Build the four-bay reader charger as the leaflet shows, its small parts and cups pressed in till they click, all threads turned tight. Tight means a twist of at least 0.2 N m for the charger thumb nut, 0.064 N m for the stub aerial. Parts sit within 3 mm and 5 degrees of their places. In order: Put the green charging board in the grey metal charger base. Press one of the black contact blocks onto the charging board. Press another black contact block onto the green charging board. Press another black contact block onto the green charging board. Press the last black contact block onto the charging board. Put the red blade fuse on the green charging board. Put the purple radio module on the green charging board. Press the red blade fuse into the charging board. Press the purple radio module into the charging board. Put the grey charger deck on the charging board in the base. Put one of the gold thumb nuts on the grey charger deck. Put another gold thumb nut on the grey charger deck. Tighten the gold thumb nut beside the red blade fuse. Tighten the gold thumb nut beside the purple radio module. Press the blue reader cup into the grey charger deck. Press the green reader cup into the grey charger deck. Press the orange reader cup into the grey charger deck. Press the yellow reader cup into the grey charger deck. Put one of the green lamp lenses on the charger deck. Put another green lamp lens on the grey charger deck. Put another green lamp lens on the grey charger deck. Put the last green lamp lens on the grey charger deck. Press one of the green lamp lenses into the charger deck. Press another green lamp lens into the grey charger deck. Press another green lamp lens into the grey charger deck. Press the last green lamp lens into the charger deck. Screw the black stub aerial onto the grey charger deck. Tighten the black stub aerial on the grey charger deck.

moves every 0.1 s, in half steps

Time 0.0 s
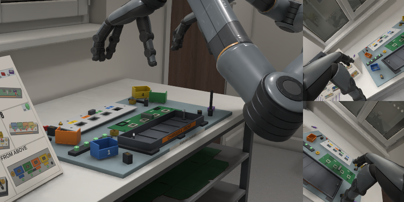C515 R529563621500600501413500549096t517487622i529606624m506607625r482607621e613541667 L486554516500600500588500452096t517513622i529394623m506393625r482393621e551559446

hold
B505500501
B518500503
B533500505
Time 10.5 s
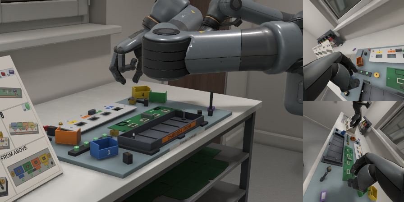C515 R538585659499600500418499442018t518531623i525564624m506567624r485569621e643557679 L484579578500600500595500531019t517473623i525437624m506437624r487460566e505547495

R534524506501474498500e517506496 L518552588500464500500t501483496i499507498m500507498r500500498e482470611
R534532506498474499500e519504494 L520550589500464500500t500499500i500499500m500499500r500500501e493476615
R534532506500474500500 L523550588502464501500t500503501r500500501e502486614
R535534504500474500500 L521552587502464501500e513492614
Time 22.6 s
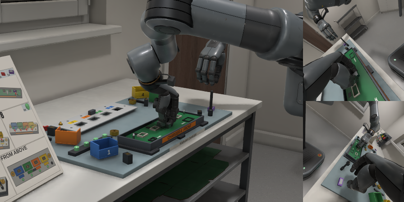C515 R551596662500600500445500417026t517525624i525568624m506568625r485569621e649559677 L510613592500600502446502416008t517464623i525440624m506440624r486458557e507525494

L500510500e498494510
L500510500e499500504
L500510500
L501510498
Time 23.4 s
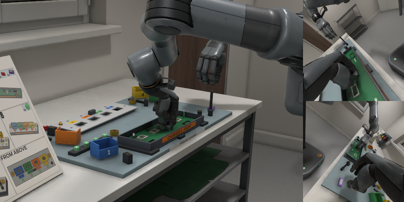C515 R552596662500600500445500417026t517525624i525568624m506568625r485569621e649559677 L510615592500600502446502416008t517464623i525440624m506440624r486458557e506525496

hold
hold
hold
hold
Ri500502501
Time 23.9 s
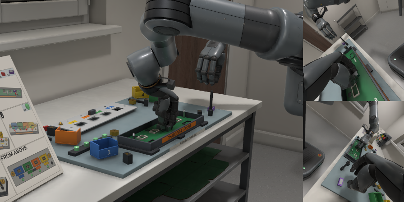C515 R551596662500600500445500417026t517525624i525568625m506568625r485569621e649559677 L510615592500600502446502416008t517464623i525440624m506440624r486458557e506525495

Rt499492501i501510502m500506501r500496498
Rt499479502i502522502m500518502r501482487
Rt500469499i503531499m500530501r502471467
Rt501471497i502524498m500531499r501479456
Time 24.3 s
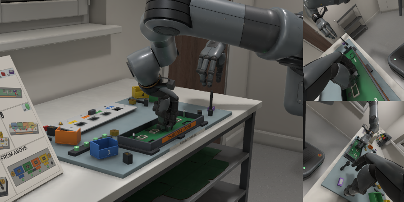C515 R552596662500600500445500417078t517500625i528597626m506592627r487543596e649559677 L510615592500600502446502416008t517464623i525440624m506440624r486458557e506525495

Ri502515497m500521498r500492463 Lt506468484i498520491
hold
Rt500497499r500500493
hold
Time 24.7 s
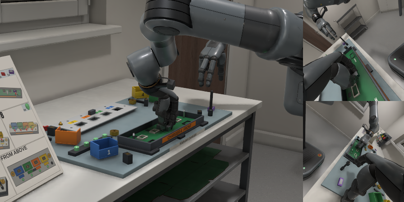C515 R552596662500600500445500417096t517487622i529606623m506607625r487540568e649559677 L510615592500600502446502416008t517464623i525440624m506440624r486458557e506525495

R500496500t500504501i499491501m500495499r500500499 L501500498t503481493i499511496m500510496
R499490497500502500500t500510502i499485502m500489500 L501498498t500498500i500501500m500501500
R498482495500506500500t500514502i499486501m500488500 Lt500501500i500499500m500499500
R495478490500514500500t500514500i499489500m500488500 L499498497t500501500i500499500m500499500
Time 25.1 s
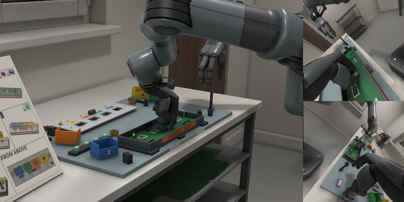C515 R551593661500600500442500419077t517499624i528590625m506595625r487540567e649558677 L510615592500600502446502416012t517466623i525438625m506439624r486458557e506525495

R494482483500522500500t500510500i499490500m500488500 L499496497t500501499i500498499m500498499
R489490477500526500500t500509500i499490500m500488500 Lt500502499m500498499
R488496474500530500500t500512500i499489500m500488500 L500494500i500499500
R488500474500532500500t500511500i499489500m500488500 L500488500
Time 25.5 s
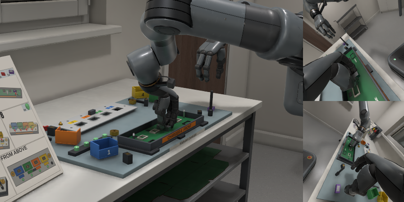C515 R549591656500600501426501432049t517513624i526577625m506580625r487540567e652555677 L510614592500600502446502416016t517468622i525436624m506436623r486458557e507525495

R487500472500534500500t500509500m500488500 L499480497
R489500472500534500500t500509500i499494500m500495500 L498468495t500502501i500501500m500501501r500501504
R489500472500532500500t499508500i500496500m500495500 L494466483500502500500t500506501i500497500m500496501r500502506
R487500472500532500500t500508498i499493498m500494498r500500499 L484478462500506500500i500496500r500502507
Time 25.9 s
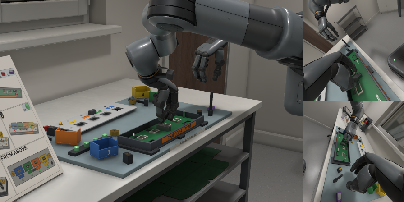C515 R546591650501600501412501453029t517524624i525569625m506570625r487540567e654551677 L509608589499600502445502417021t517472623i525434624m506434624r487459561e508523491

R487500472497534501500t500501500i500499500m500498500 L476490440498510499500r500501505e516500457
R487500472497534501500t501506498i500497499m500497499 L464496418498514499500r500500504e522500448
R489502477500528500500t502519495i499491498m500492498r500500498 L464498418498514499500e523500451
R492504482500518500500t500499500i500501500m500500501r500500501e489522502 L474500439498510499500
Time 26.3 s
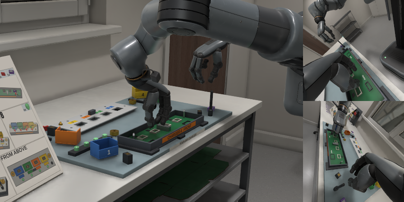C515 R543591645500600500403500474010t518536621i525561623m506563623r487540565e653550677 L502607573500600502438501422025t517474623i525432625m506432624r487460566e513523481

R493506489500512500500t499493502r500500501e487542500 L482502461498506499500
R495508492500510500500e483572494 L486500469497506501500
R491506490501508503500m500502500e471632476 L486500469
R493504491501508503500e452680446 L485500467500504500500
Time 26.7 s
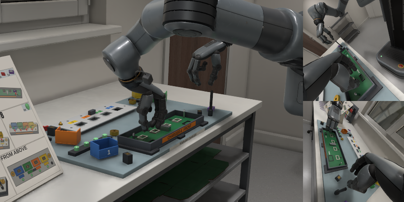C515 R542593643499600500402499481025t517526624i525567624m506568625r487540567e649568675 L499607566500600501435500424025t517474623i525432625m506432624r487460566e515523477

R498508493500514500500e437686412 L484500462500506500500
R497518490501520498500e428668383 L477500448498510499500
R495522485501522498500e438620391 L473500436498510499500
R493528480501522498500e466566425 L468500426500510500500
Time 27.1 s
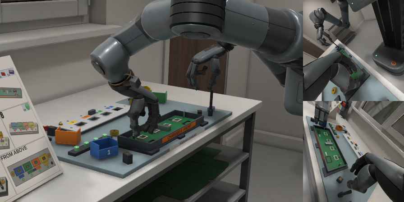C515 R541597640500600499400500496026t517526624i525568624m506568624r487540567e635602653 L493607553500600501430500429025t517474623i525432625m506432624r487460566e518523472

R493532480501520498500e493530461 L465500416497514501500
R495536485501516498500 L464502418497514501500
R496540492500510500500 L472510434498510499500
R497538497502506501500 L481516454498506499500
